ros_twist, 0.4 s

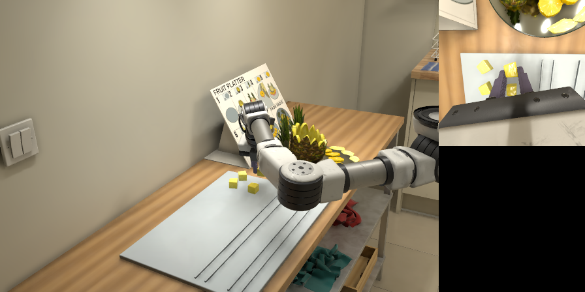R 737 -58 67, 8 -32 -94, -97 -23 0, 25. Base. Camera 128 1129 718, 50 -78 -39, -85 -52 -4

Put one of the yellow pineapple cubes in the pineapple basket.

twist: {linear: {x: -0.005, y: -0.011, z: 0.012}, angular: {x: 0.00, y: 0.00, z: 0.09}}
gripper: {position: 0.023}
cmd_vel: {linear: {x: 0.000, y: 0.000}, angular: {z: 0.000}}
